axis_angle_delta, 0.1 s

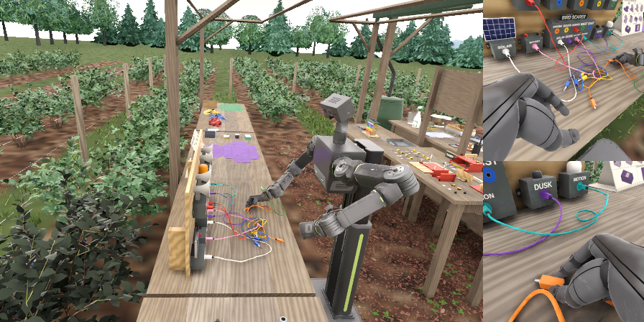R 466 -185 812, 56 37 -74, 55 -84 0, 2, tips 13 28 105, 15 48 106, 5 37 55, -8 33 50, -18 34 44. L 271 373 1021, -36 -66 -66, -93 34 18, 11, tips 12 -23 105, 13 -56 105, 5 -37 62, -8 -34 56, -18 -33 50. Base. Camera 668 1474 1739, -8 -93 -35, -100 7 5

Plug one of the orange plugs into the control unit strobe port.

right position: 0.0 0.0 1.1; rotation: 0.75 -0.02 0.66 1.1; gripper: 0.0; thumb: 0.0 1.3 -0.4; index: 0.0 -1.3 -0.5; middle: 0.0 0.1 -0.2; ring: 0.0 0.0 -0.1; little: 0.0 0.1 -0.1
left position: 0.0 0.0 0.0; gripper: 1.0; thumb: 0.0 0.0 0.0; index: 0.0 0.1 0.0; middle: 0.0 0.0 0.0; ring: 0.0 0.0 -0.1; little: 0.0 0.0 0.0
